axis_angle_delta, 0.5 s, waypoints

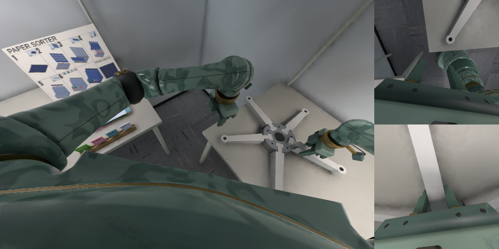R 379 -495 43, -1 0 -100, -91 41 1, 36. L 389 -57 190, 0 0 -100, -89 -46 0, 54. Base. Camera 114 11 618, 45 9 -89, 19 -98 0

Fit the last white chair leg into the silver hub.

right position: 0.0 0.0 -1.8; rotation: -0.59 0.76 -0.29 0.1; gripper: 5.4
left position: 0.0 0.0 0.0
base: 0.0 0.0 0.0
